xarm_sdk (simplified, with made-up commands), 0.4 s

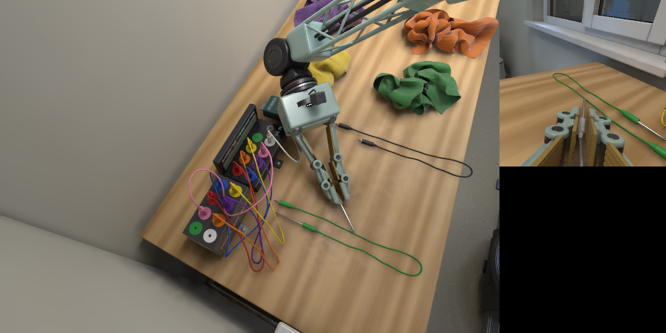R 841 282 25, -65 64 -41, 70 71 0, 10. Base. Camera 825 552 615, 34 -36 -87, -87 -47 -14
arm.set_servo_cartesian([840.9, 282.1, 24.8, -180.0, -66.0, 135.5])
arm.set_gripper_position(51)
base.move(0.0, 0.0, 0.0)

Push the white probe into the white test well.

arm.set_servo_cartesian([840.9, 282.2, 34.7, -180.0, -65.8, 135.4])
arm.set_gripper_position(1)
base.move(-0.1, 0.0, 0.0)
